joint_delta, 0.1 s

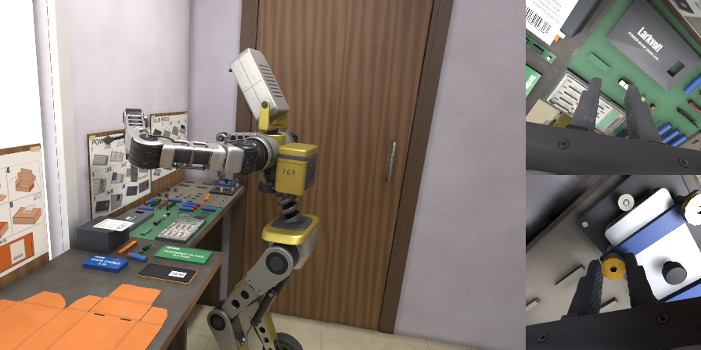R joints 86 62 -92 73 -90 85 -67, 492 -441 67, 0 0 -100, -98 20 0, 25. L joints 98 57 -83 100 -83 103 -95, 440 280 202, 0 0 -100, 64 -76 0, 27. Torso joints 364. Base. Camera -417 1194 515, 36 -90 -23, -92 -39 7

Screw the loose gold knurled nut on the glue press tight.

R496502507504497499770491 L500500500499500500500500 B500500500
